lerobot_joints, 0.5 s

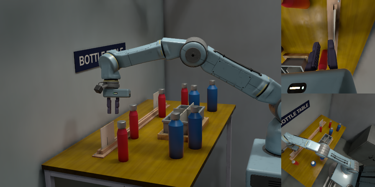R joints -17 53 -9 50 -7 93 59, 705 195 162, -4 22 -97, 98 18 0, 19. Torso joints 540. Base. Camera 79 1335 515, 39 -90 -22, -92 -39 -4
{"j1.pos": -16.8, "j2.pos": 53.1, "j3.pos": -9.3, "j4.pos": 50.4, "j5.pos": -6.9, "j6.pos": 92.9, "j7.pos": 58.6, "grip.pos": 26, "t1.pos": 540.0, "forward.pos": 0.0, "left.pos": 0.0, "turn_left.pos": 0.0}

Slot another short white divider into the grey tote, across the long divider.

{"j1.pos": -20.0, "j2.pos": 60.1, "j3.pos": -12.1, "j4.pos": 41.1, "j5.pos": -4.8, "j6.pos": 92.2, "j7.pos": 72.0, "grip.pos": 26, "t1.pos": 540.0, "forward.pos": 0.0, "left.pos": 0.0, "turn_left.pos": 0.0}
